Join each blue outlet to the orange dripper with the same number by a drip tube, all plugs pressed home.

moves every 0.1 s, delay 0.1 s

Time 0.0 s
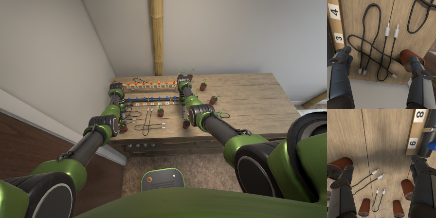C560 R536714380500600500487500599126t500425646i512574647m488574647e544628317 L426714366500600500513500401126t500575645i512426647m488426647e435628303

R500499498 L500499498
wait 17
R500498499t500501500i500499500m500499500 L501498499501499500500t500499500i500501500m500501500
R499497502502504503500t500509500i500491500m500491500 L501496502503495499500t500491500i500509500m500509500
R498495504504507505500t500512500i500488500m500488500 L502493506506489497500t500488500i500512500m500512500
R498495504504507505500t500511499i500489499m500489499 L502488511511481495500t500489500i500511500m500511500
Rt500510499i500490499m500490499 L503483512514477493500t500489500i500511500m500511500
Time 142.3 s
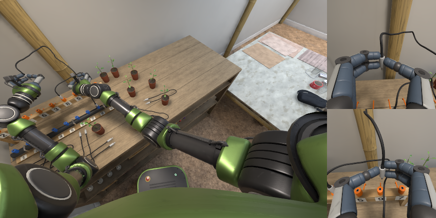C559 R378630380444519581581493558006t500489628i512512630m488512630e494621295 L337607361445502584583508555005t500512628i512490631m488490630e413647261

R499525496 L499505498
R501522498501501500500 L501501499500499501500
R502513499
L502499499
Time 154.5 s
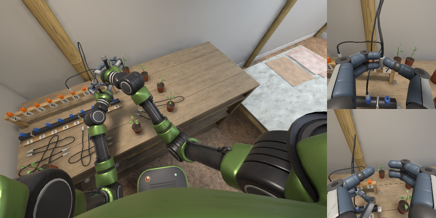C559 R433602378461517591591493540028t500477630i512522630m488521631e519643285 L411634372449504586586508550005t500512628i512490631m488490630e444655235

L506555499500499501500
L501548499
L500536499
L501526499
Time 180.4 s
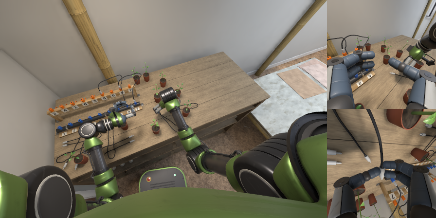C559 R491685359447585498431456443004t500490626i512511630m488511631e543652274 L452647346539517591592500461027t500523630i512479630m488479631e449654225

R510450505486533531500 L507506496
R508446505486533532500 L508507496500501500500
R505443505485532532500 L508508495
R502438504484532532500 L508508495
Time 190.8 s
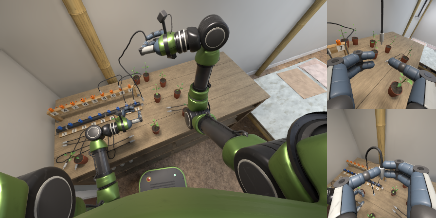C560 R484567363431534564566494575004t500490626i512511630m488511631e539629315 L462650341551521583586487450027t500523630i512479630m488479631e449654223

L506484517
L505491510
L502495504500500499500
hold
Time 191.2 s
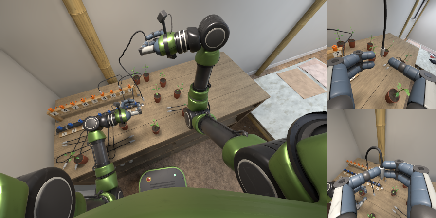C560 R484567362431534564566494575004t500490626i512511630m488511631e539629315 L463643347555521581584482448027t500523630i512479630m488479631e445655231

L500499499
hold
L502500501501500500500
L510503512503500499500
L519506523505501497500
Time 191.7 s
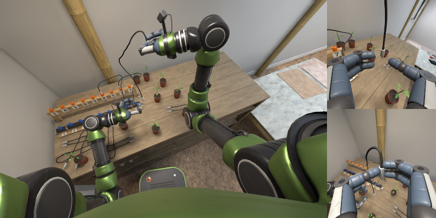C559 R484567362431534564566494575004t500490626i512511630m488511631e539629316 L463643348555520581584481448027t500523630i512479630m488479631e445655232

L522507527505501497500
L519506523
L511503514502500499500
hold
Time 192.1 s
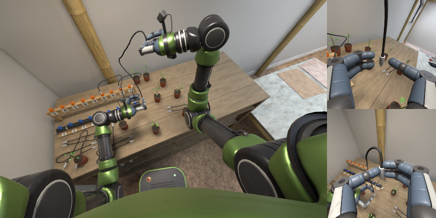C560 R484567362431534564566494575004t500490626i512511630m488511631e539629315 L470645356556515582582481447027t500523630i512479630m488479631e443655237

hold
hold
hold
hold
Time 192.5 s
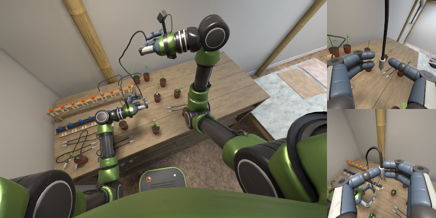C560 R484567362431534564566494575004t500490626i512511630m488511631e539629315 L471646358556514582582482446027t500523630i512479630m488479631e443655238

L501500499t500496500i500504500m500504500
L501500499499500501500t500495500i500505500m500505500
L501500498t500495500i500505500m500505500
Lt500495500i500505500m500505500
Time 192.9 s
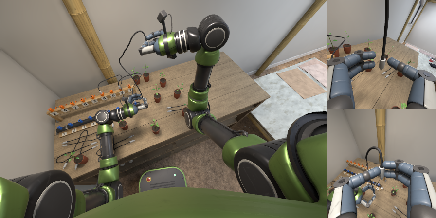C560 R484567362431534564566494575004t500490626i512511630m488511631e539629315 L471646357556514582582481447022t500520630i512481630m488481631e443655238

Lt500495500i500505500m500505500
Lt500495500i500505500m500505500
Lt500498500i500502500m500502500
Lt500498498i500501499m500502499
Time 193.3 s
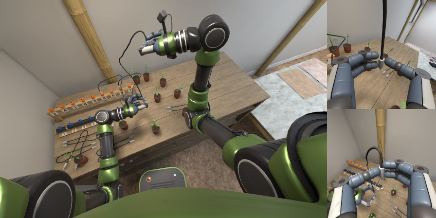C560 R484567362431534564566494575004t500490626i512511630m488511631e539629315 L471646357556515582583482447010t500514630i512487630m488487631e443655238

Lt500496497i500503498m500503498
hold
Lt500499500i500501500m500501500
Lt500502502i500499501m500499501
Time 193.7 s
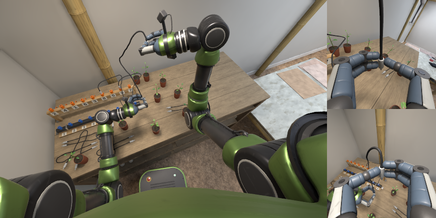C560 R484567362431534564566494575004t500490626i512511630m488511631e539629315 L471646357556515582583482447007t500512628i512488630m488488630e443655238

Lt500504502i500497501m500497501
Lt500505500i500496500m500496500
Lt500505500i500495500m500495500
Lt500507500i500493500m500493500
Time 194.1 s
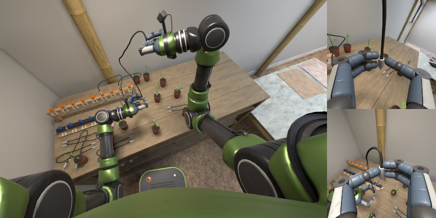C560 R484567362431534564566494575004t500490626i512511630m488511631e539629315 L471646357556515582583482447013t500516630i512486631m488485631e443655238

Lt500505500i500494500
hold
hold
Lm500500499
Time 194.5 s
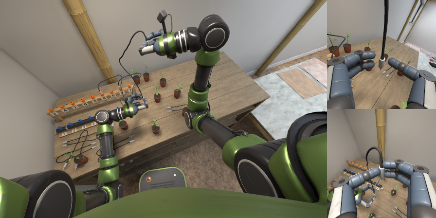C560 R484567362431534564566494575004t500490626i512511630m488511631e539629315 L471646357556515582583482447026t500522630i512479630m488479631e443655238

hold
hold
L501501500
L503503502501499499500
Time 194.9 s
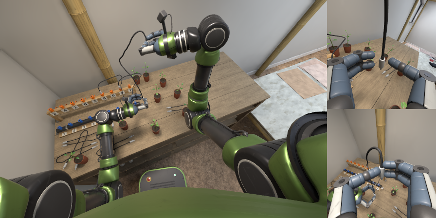C560 R484567362431534564566494575004t500490626i512511630m488511631e539629315 L471646357556515582583482447027t500522630i512479630m488479630e443655238

hold
hold
hold
hold
Lt500495500i500505500m500505500
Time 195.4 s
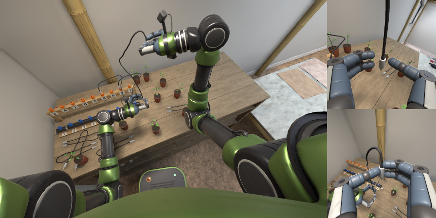C560 R484567362431534564566494575004t500490626i512511630m488511631e539629315 L472647358555514582583481447027t500522630i512479630m488479630e443655238

L501500498501500501500
Lt500495500i500505500
Lt500495500i500505500m500505500
Lt500495500i500505500m500505500
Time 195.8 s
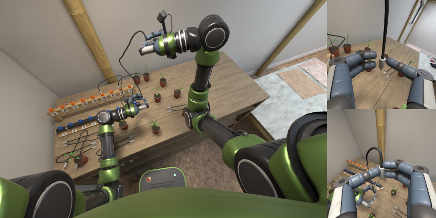C560 R484567362431534564566494575004t500490626i512511630m488511631e539629315 L472647358555514582583482447018t500518630i512483630m488483630e443655237

Lt500495500i500505500m500505500
Lt500499500i500501500m500500501
Lt500498498i500501499m500501499
Lt500495496i500503498m500503498
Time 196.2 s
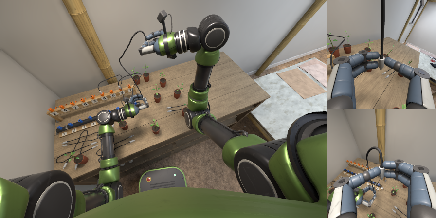C560 R484567362431534564566494575004t500490626i512511630m488511631e539629315 L472647358555514582583482447009t500514630i512487631m488487631e443655237

Lt500493496i500504498m500505497
Lt500495497i500504498
Lt500495498i500505498m500505498
hold
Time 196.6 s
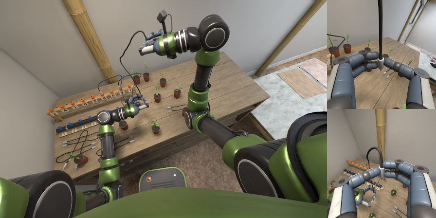C560 R484567362431534564566494575004t500490626i512511630m488511631e539629315 L472647358555514582583482447007t500512628i512488630m488487630e443655237

hold
hold
R495508504500500502500 L492498505501500500500
R489518511501499503500t500508496i500492496m500490495 L482497512502499501500t500492495i500507496m500507496
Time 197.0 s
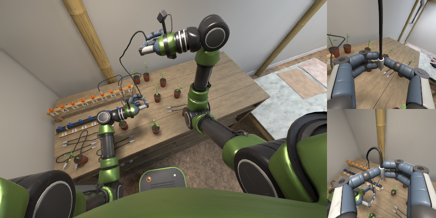C560 R484567362431534564566494575004t500490626i512511630m488511631e539629315 L472647358555514582583482447007t500512628i512488630m488488630e443655237

R481533519502498505500 L467495521503499502500t500490494i500509495m500509495
R474543525503498507500 L456495528503499503500
R470553529504499508500i500492496 L448494532504499503500t500491495
R468558531505500509500 L445493533503500504500
